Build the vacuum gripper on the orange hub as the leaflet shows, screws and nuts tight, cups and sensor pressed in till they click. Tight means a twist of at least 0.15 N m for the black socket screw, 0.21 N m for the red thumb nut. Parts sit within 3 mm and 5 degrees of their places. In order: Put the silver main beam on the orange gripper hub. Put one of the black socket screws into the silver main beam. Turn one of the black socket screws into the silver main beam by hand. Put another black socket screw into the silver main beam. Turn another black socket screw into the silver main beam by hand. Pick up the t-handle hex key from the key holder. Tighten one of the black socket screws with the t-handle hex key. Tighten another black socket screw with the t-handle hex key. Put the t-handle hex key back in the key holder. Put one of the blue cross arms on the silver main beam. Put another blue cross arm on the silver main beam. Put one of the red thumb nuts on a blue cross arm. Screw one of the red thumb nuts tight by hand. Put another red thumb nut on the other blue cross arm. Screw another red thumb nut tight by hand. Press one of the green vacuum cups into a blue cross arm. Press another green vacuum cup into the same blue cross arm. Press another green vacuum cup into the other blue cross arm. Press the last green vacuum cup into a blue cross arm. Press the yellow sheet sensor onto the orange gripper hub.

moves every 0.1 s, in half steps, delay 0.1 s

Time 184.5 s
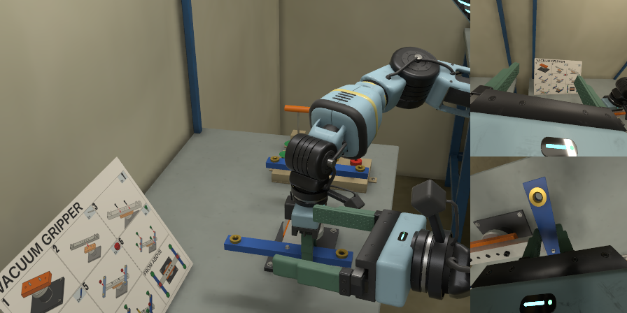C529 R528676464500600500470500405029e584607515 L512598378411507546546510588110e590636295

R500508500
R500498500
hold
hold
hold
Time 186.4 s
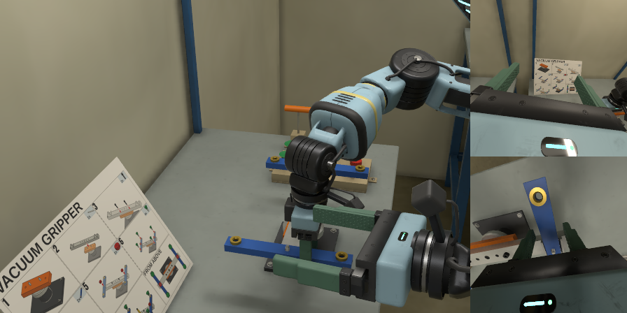C529 R528676464501600500469500405055e583607515 L512598378411507546546510588110e590636295

R514444539500492500500
R527450569500486500500
R534458588500482500500
R537468594500480500496
R537476596500478500500
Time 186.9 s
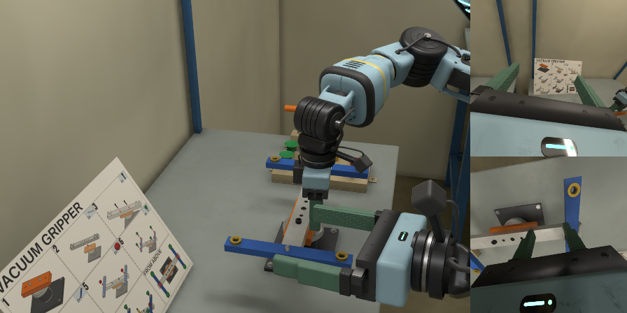C529 R534663480500600500480500402055e590600527 L512598378411507546546510588110e590636295

R537482596500478498500
R539486596500476498500e559494569
R539490598500476500496
R539492598502474500500
R539496598502474498500
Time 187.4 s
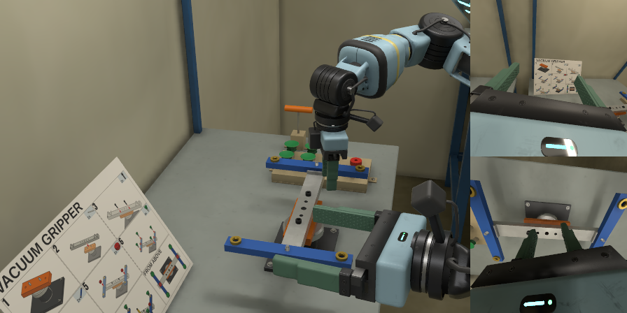C529 R544658506500600499502499400047e606599548 L512598378411507546546509588110e590637295

R537500598500474498500
R537504598500474500497
R537508600502474500500e564516543
R537512598502472500500e562514537
R537516598500472500500
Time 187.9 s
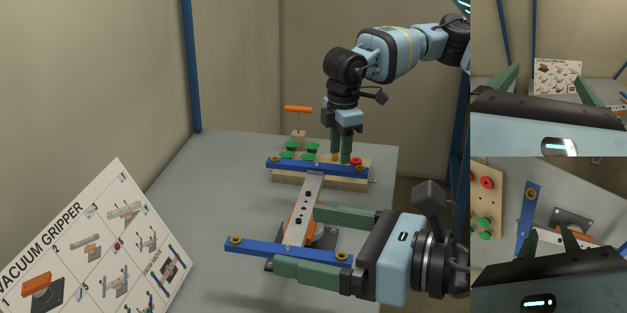C529 R555659533500600500527500404044e624603563 L512598378411507546546510588110e590637295

R537520596500474498500
R537528596500476498500
R535534592502476500500
R534544590502476500500
R532552584500478500500e541526514
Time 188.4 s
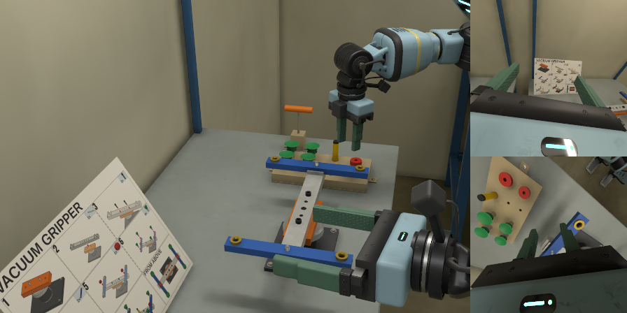C529 R565667559500600500549500413044e639611571 L512598378411507546546510588110e590636295

R528564576500480500500e533526512
R525572565502480500500e526526507
R518572547502484500500e514524505
R511562529500488500500e508516502
R507546516500492500500e500516502
